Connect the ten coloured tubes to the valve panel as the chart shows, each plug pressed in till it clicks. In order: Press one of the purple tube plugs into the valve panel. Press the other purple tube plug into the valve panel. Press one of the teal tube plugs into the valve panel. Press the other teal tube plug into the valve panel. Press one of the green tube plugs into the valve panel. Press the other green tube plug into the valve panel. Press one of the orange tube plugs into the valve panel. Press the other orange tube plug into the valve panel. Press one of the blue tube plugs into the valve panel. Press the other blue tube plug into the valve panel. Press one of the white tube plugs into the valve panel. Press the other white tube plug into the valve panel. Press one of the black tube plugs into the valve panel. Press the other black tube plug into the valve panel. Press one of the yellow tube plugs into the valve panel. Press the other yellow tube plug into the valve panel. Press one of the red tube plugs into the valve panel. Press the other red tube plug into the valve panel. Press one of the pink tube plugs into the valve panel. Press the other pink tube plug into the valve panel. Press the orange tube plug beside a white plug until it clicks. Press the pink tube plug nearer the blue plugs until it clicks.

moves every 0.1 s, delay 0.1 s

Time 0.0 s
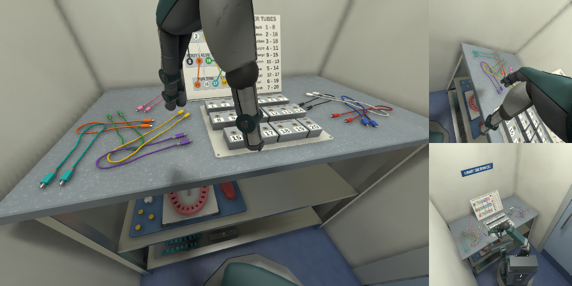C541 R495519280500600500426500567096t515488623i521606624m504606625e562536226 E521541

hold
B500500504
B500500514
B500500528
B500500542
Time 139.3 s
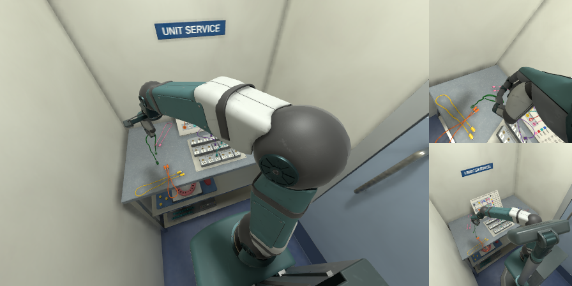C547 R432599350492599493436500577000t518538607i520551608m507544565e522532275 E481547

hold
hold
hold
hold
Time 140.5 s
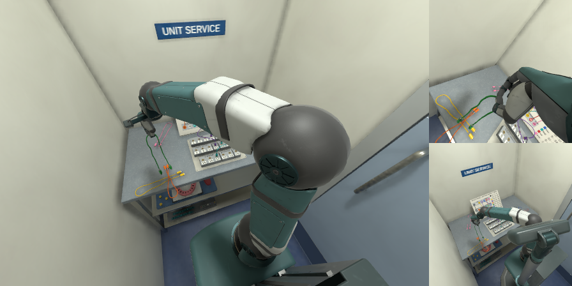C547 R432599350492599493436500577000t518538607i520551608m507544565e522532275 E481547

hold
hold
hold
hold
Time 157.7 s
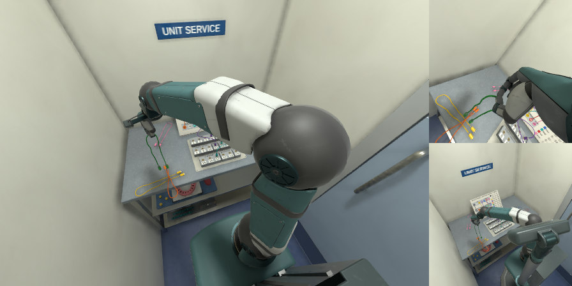C547 R432599350492599493436500577000t518538607i520551608m507544565e522532275 E481547

hold
hold
hold
hold
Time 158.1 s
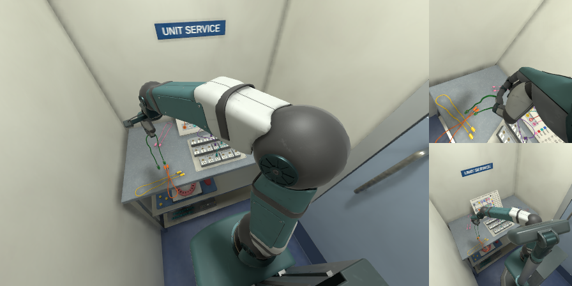C547 R432599350492599493436500577000t518538607i520551608m507544565e522532275 E481547

hold
hold
hold
hold
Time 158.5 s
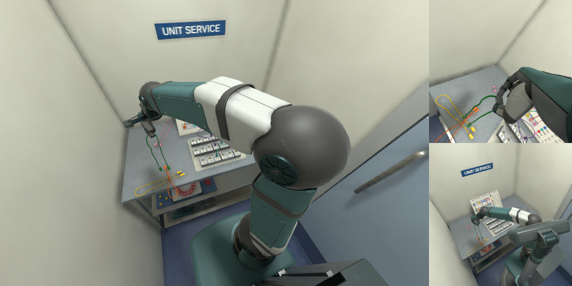C547 R432599350492599493436500577000t518538607i520551608m507544565e522532275 E481547

hold
hold
hold
hold
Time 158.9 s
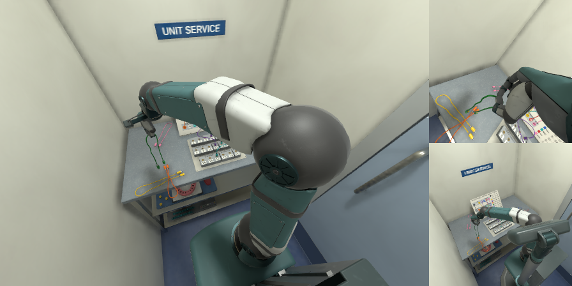C547 R432599350492599493436500577000t518538607i520551608m507544565e522532275 E481547

hold
hold
hold
hold
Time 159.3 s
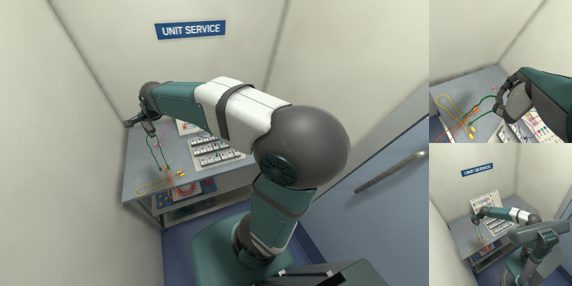C547 R432599350492599493436500577000t518538607i520551608m507544565e522532275 E481547

hold
hold
hold
hold
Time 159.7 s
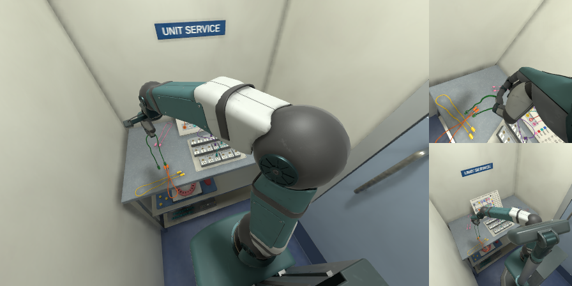C547 R432599350492599493436500577000t518538607i520551608m507544565e522532275 E481547

hold
hold
hold
hold
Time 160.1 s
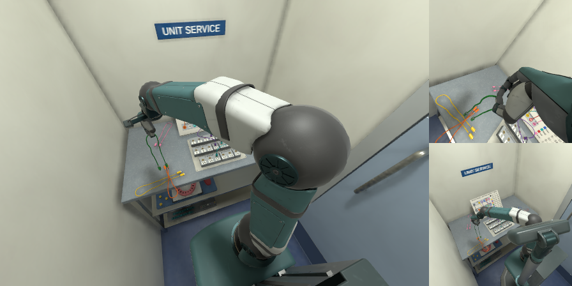C547 R432599350492599493436500577000t518538607i520551608m507544565e522532275 E481547

hold
hold
hold
hold
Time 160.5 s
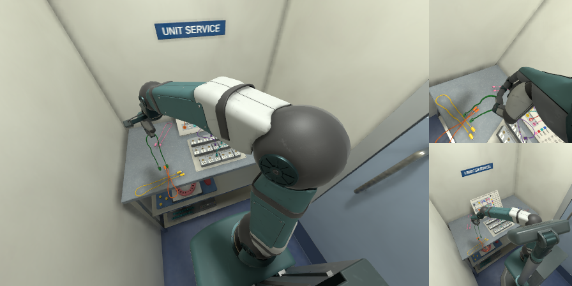C547 R432599350492599493436500577000t518538607i520551608m507544565e522532275 E481547

hold
hold
hold
hold
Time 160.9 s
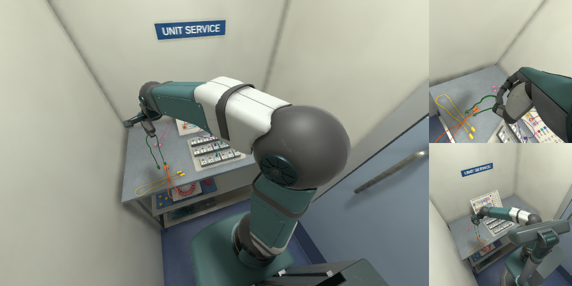C547 R432599350492599493436500577000t518538607i520551608m507544565e522532275 E481547

hold
hold
hold
hold
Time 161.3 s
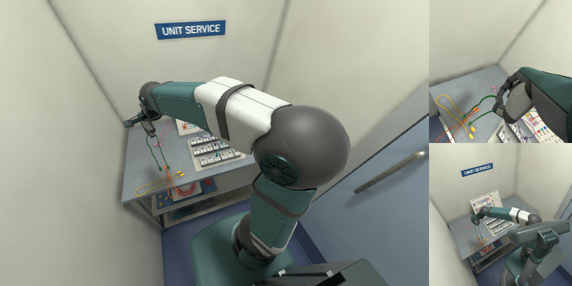C547 R432599350492599493436500577000t518538607i520551608m507544565e522532275 E481547

R490503508
R480508517
R468513527
R462515532
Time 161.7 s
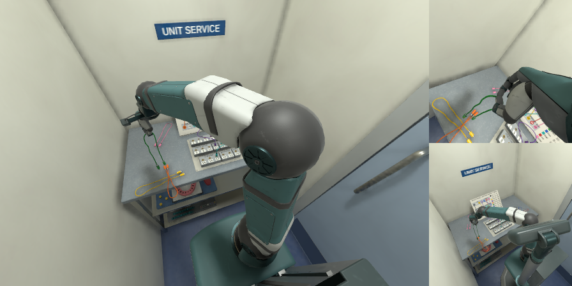C547 R427602354492599493436500577000t518538607i520551608m507544565e518533278 E481547

R460515534
R459516535501499501500t501505497i501495497m500501499
R459516535t501506497i501494496
R459517535m500501498
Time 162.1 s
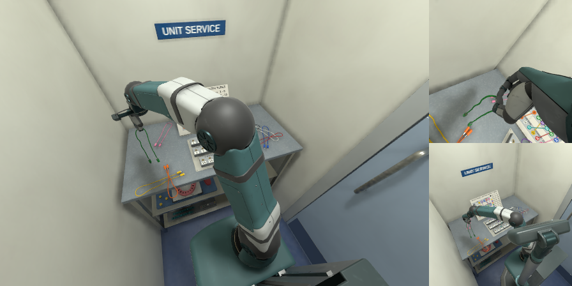C547 R410608368493599493436501577000t518538607i520551608m507544565e502540292 E481547

R462520536t500507496
R467525535i500493495
R484534529501502501500m500500499
R503543521500503501500
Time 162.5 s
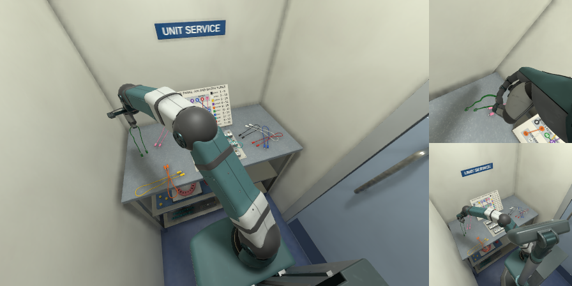C547 R395617382493599493436501577000t518538607i520551608m507545563e487553306 E481547

R520546512500504501500
R529547506501504501500
R532546503501504501500t501505497i501495497
R533546503500504500500t501504498i501496498
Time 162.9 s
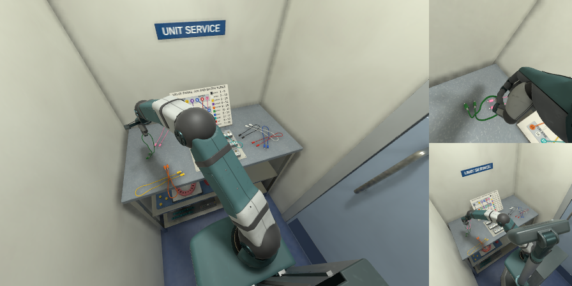C547 R403637387491599494440500580000t517538607i519551608m507545563e486556310 E481547

R533545504500504500500m500500502
R533544503500504500500m500499502
R534542503500505500500m500499502
R533541503500505500500
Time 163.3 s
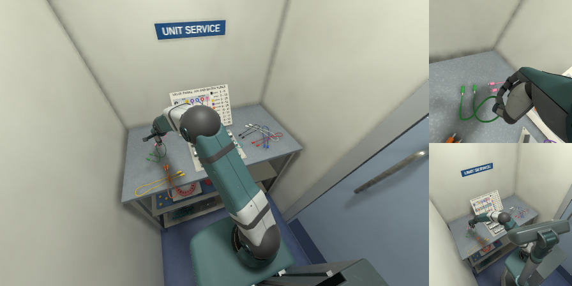C547 R416655388491599494445500584000t518538607i520551608m507544565e489556313 E481547

R533541503500505500500m500500501
R533540503500504499500
R533539503500505499500
R531538503500505500500
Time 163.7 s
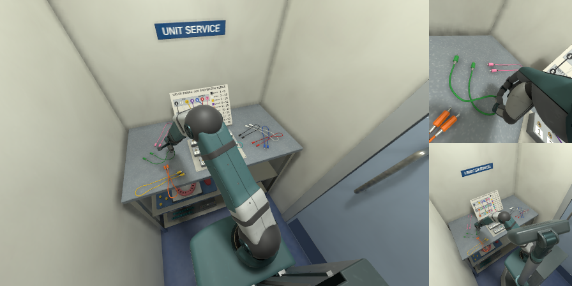C547 R430672389491599495451500587000t518538607i520551608m507544566e491559317 E481547

R523533502500504500500
R514525502
R506514501
hold
